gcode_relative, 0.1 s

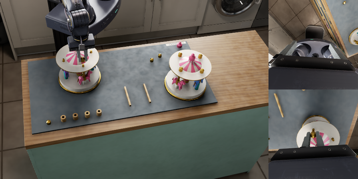R 305 -525 211, 0 -1 -100, -76 -65 0, 18. L 304 55 423, 0 0 -100, 0 -100 0, 110. Base. Camera 919 -1418 1276, -24 60 -76, 90 42 6

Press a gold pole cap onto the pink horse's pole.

T1 G91 G1 X0.0 Y0.3 Z-2.3 A0.0 B0.0 C0.0 S0.4
